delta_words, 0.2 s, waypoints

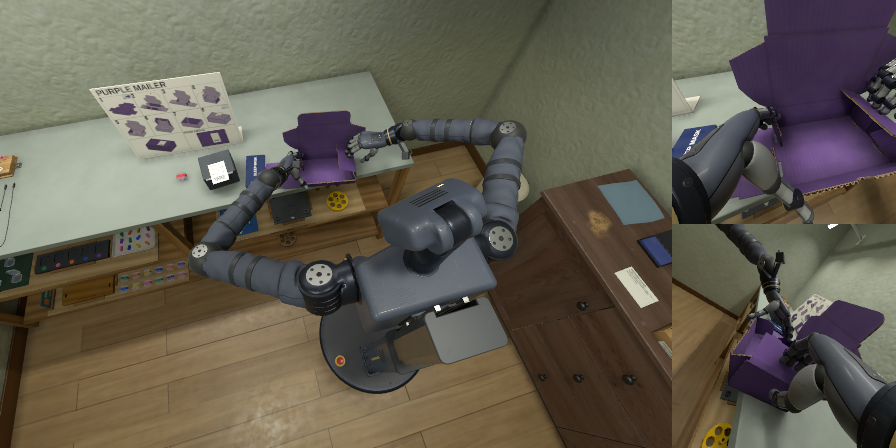R 95 928 736, -45 89 -3, -89 -45 -6, 44, tips 15 17 124, 20 76 125, 4 77 125, -12 77 121, -27 79 109. L -105 958 693, 55 82 19, 22 7 -97, 96, tips 19 32 111, 23 -118 117, 2 -120 118, -12 -116 116, -28 -112 97. Base. Camera 1810, 2 90 44, 100 -2 0

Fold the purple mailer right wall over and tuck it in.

R left 1 down 2 away 1 tipaway 0 open 1i500500500m500500500l500501500 L left 1 down 4 away 5 tipaway 1t496497501i498504502m502503501r500503502l500502502 B500500500
